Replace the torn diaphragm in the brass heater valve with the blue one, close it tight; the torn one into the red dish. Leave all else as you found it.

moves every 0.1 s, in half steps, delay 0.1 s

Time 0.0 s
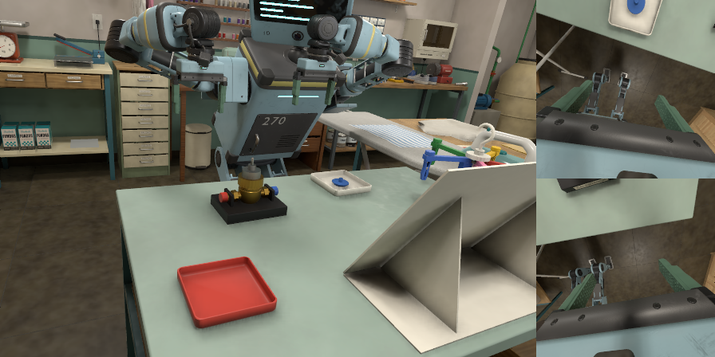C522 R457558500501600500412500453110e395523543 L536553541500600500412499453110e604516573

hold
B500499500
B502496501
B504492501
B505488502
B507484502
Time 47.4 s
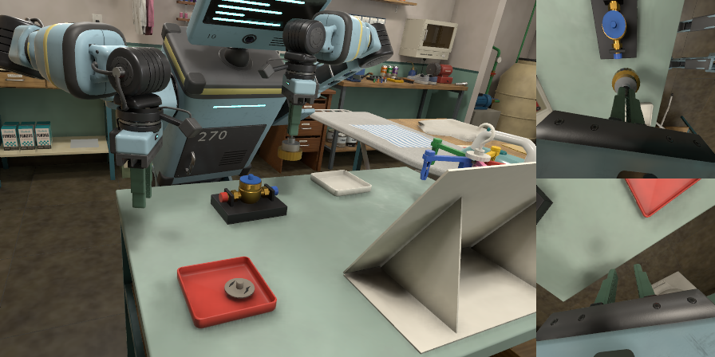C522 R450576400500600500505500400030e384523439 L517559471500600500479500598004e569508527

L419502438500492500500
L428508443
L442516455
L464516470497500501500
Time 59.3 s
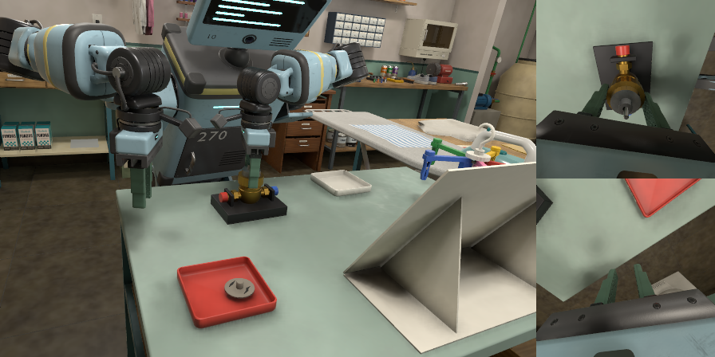C522 R451576400500600500505500400030e383523439 L496585454500600500492500600058e550520507

L500502500502616501500
L500502500502616501500
L500502500502618501500
L499502502502618501500
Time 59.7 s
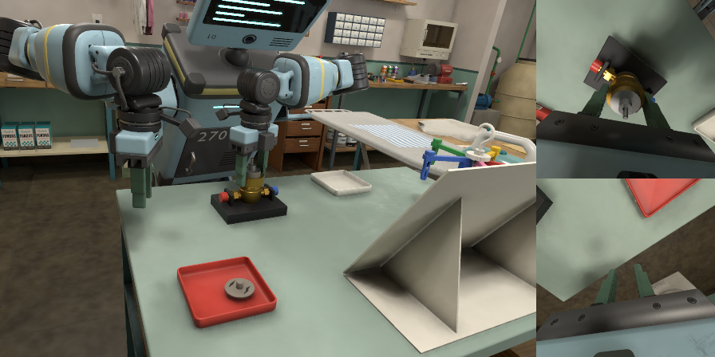C522 R451576400500600500505500400030e383523439 L496585454500600500572500570058e552526506

L500502500502616501500
L500502500502616501500
L500502500502618501500e504516497
L500502500502616501500
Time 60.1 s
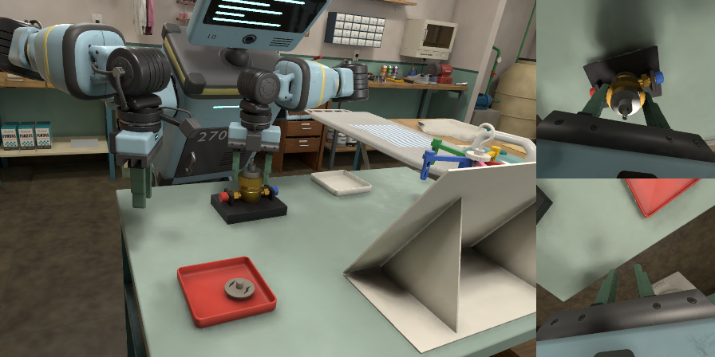C522 R451576400500600500505500400030e383523439 L496585454500600500599500489058e553531504

L500502500502616501500
L500502500502618501500
L502502501502618501500
L502502501502616501500
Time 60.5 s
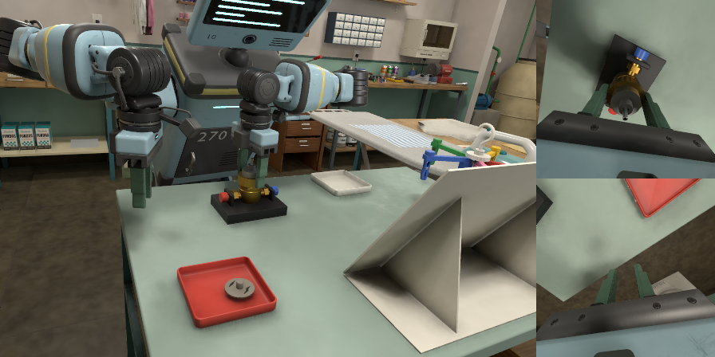C522 R451576400500600500505500400030e383524439 L496585454500600500554499416058e553535504

L502502501502616501500
L502502501502616501500
L502502501502618501500
L502502501502618501500e501510498
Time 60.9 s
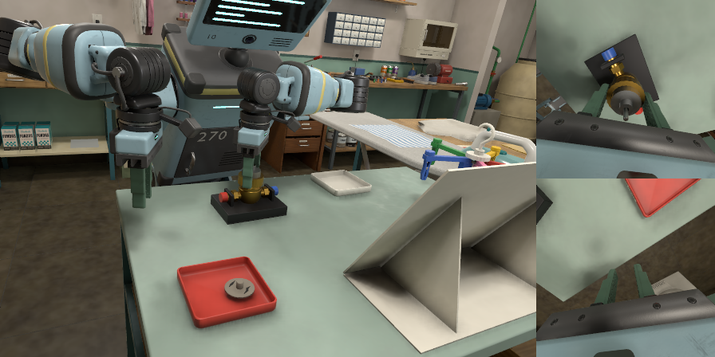C522 R450576400500600500505500400030e383523439 L496585454500600499470499405058e554538503

L502502501502616501500
L502504501503616499500
L502504501503616499500
L502504501501616498500
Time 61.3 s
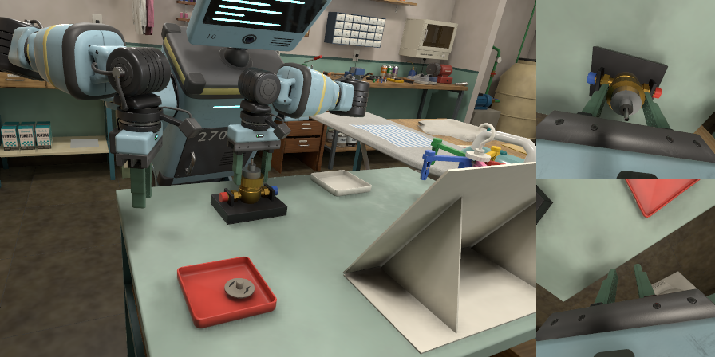C522 R450576400500600500505500400030e383523439 L496585454500600499407499462058e554541503

L502504501501618498500
L502504501501618498500
L500504500501602498500
L500504500501558498500
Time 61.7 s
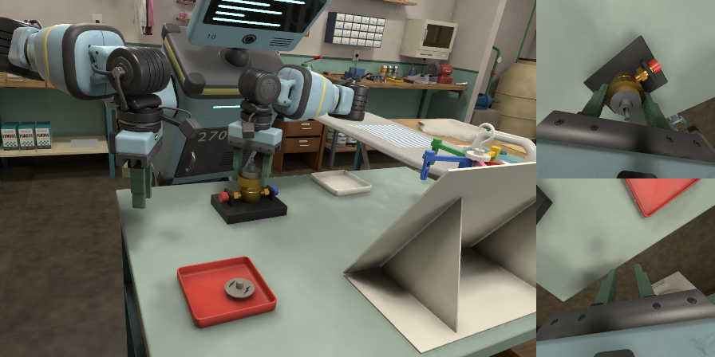C522 R450576400500600500505500400030e383523439 L496585454500600500411500546058e554543502

hold
hold
L500504500500500500510
hold
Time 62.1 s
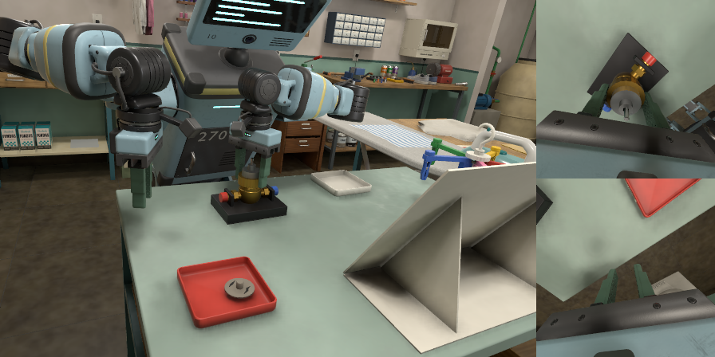C522 R451576400500600500505500400030e383523439 L496586454500600500420500560059e554543502

hold
L500498500501464498500
L500498500501418498500
Re500500500 L500498500500390500500e501484503
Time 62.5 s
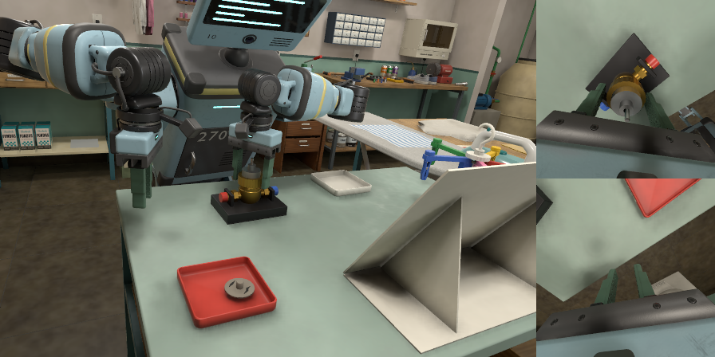C522 R451576400500600500505500400030e383523439 L496586454500600500410500544068e554543502

L500498500498384499500
L500498500498384499500
L497498501500384500500
L500498500500382500500
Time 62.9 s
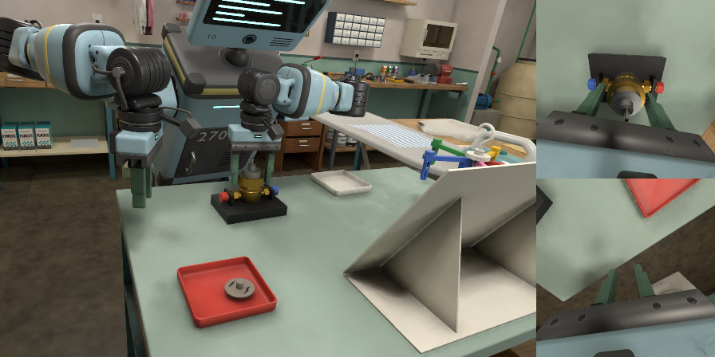C522 R451576400500600500505500400030e383523439 L496586454500600500408500460068e554541503

L500500500500384500500
L500500500500384500500
L500500500500384500500
L500500500500382500500e500480504
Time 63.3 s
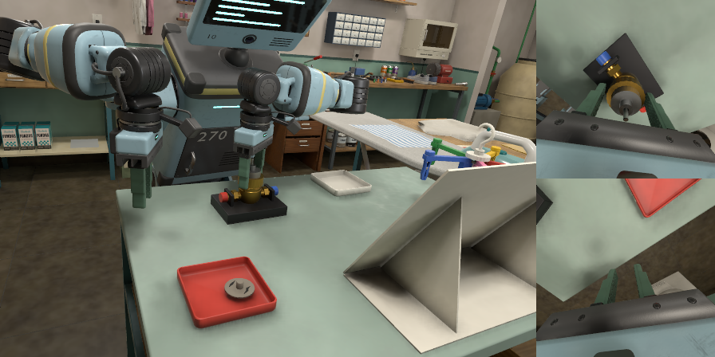C522 R451576400500600500505500400030e383523439 L496585454500600500462500407068e554539503

L500500500500382500500
L500500500500384500500
L500500500498384499500
L500500500501384498500
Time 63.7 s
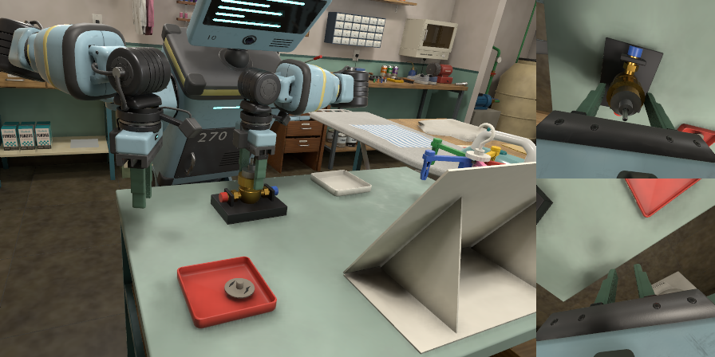C522 R451576400500600500505500400030e383524439 L496585454500600500557500418068e554535504

L500500500500384500500
L500500500498382499500
L502500501500382500500
L500500500500384500500
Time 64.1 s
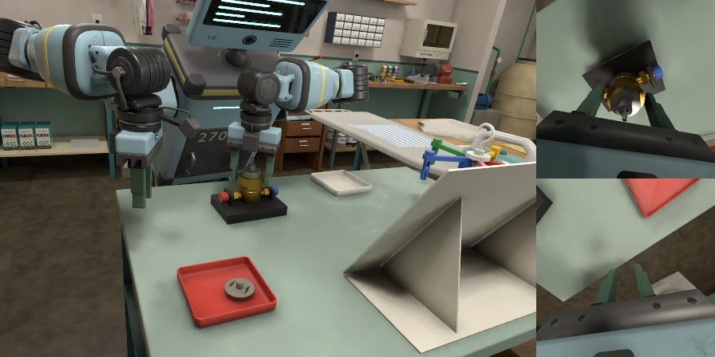C522 R451576400500600500505500400030e383524439 L496585454500600500600500492068e553532504

L500500500501384498500e493474505
L500500500501384498500
L500498500500382500500
L500500500500384500500
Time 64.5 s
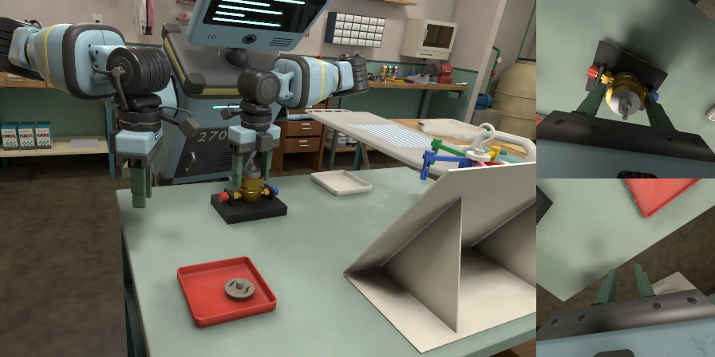C522 R451576400500600500505500400030e383523439 L496585454500600500570500571068e552527505

L500500500498384499500
L500500500499382497500
L500500500501384498500
L498500499500418500500
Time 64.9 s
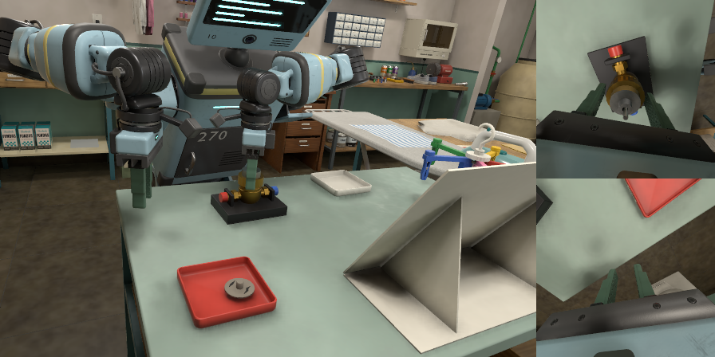C522 R451576400500600500505500400030e383523439 L496585454501600500489500599068e551523506

L500500500500466500500
hold
hold
L500500500500500500460
L500500500500500500460
